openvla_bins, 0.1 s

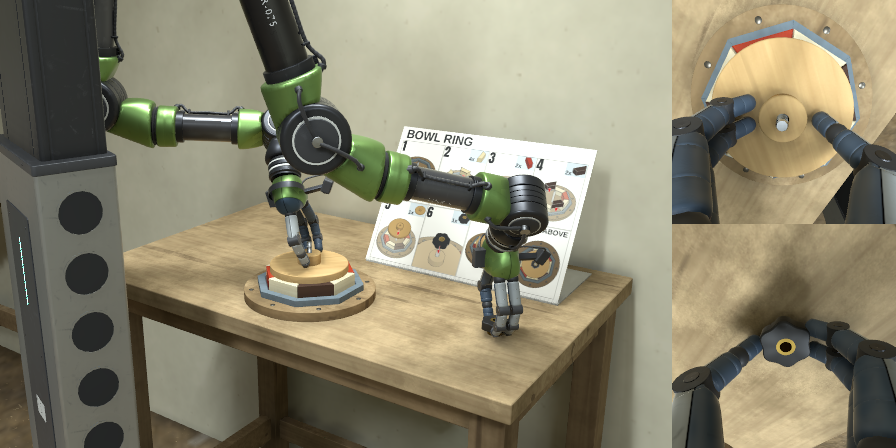R 271 164 1372, 0 95 31, 22 30 -93, 38, tips 0 -28 145, 12 27 147, -12 28 146. L -52 53 1513, 29 92 26, -18 32 -93, 52, tips 0 35 145, 12 -34 147, -12 -34 146. Base. Camera 600, 0 -95 -31

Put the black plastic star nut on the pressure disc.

128 123 126 128 128 128 46 128 128 128 128 128 128 128 128 128 128 123 127 128 128 128 106 128 128 128 128 128 128 128 128 128 128 128 128
